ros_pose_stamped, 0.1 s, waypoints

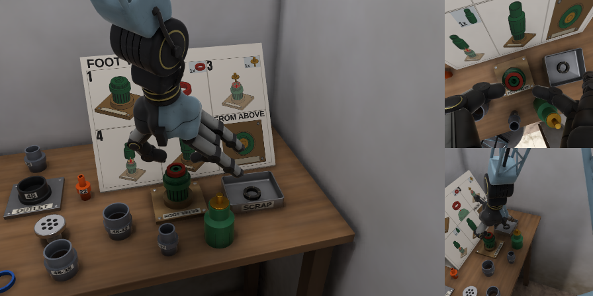R 579 199 124, 28 15 -95, 56 -83 3, 45, tips 0 -35 158, 30 117 164, 0 33 160, -30 117 164. Camera 163 -248 548, 65 53 -55, 63 -78 0
pose: {position: {x: 0.5794, y: 0.1992, z: 0.1236}, orientation: {x: -0.943, y: -0.291, z: -0.157, w: 0.031}}
gripper: {position: 0.0451}
thumb: {thumb_x: 0.0000, thumb_y: -0.0353, thumb_z: 0.1577}
index: {index_x: 0.0303, index_y: 0.1166, index_z: 0.1636}
middle: {middle_x: 0.0000, middle_y: 0.0331, middle_z: 0.1605}
ring: {ring_x: -0.0303, ring_y: 0.1168, ring_z: 0.1635}

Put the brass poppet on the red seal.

pose: {position: {x: 0.5695, y: 0.1549, z: 0.1358}, orientation: {x: -0.962, y: -0.213, z: -0.171, w: 0.016}}
gripper: {position: 0.0469}
thumb: {thumb_x: 0.0000, thumb_y: -0.0358, thumb_z: 0.1575}
index: {index_x: 0.0303, index_y: 0.1239, index_z: 0.1577}
middle: {middle_x: 0.0000, middle_y: 0.0338, middle_z: 0.1604}
ring: {ring_x: -0.0303, ring_y: 0.1231, ring_z: 0.1585}
